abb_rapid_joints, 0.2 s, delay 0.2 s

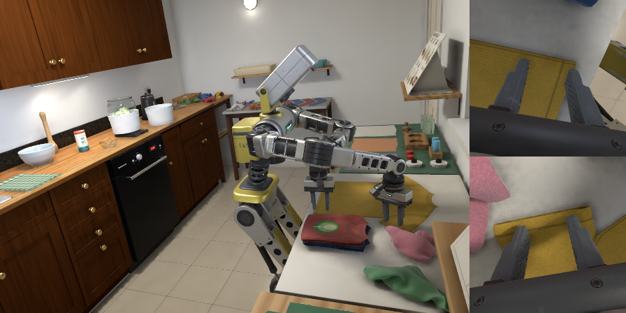R joints 95 38 -115 81 -83 69 -17, 511 -225 826, 0 0 -100, -85 53 0, 41. L joints 77 -17 -97 91 78 -88 18, 251 -161 833, 0 0 -100, -100 1 0, 40. Torso joints 370. Base. Camera 479 -1436 1501, -39 87 -31, 92 36 -14
T_ROB_R: MoveAbsJ [94.7,37.6,-114.8,81.4,-82.6,69.2,-16.6], vmax, fine, tool0;
T_ROB_R: g_MoveTo 41.0;
T_ROB_L: MoveAbsJ [77.1,-16.6,-96.5,90.7,77.5,-87.5,17.6], vmax, fine, tool0;
T_ROB_L: g_MoveTo 40.1;
Set_torso [370.1];
Set_base [0.0,0.0,0.0];

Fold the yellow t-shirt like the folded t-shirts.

T_ROB_R: MoveAbsJ [93.4,37.2,-115.0,80.6,-83.2,67.9,-16.8], vmax, fine, tool0;
T_ROB_L: MoveAbsJ [75.3,-16.6,-98.6,89.7,75.8,-85.8,17.1], vmax, fine, tool0;
Set_base [-0.2,-0.1,0.0];
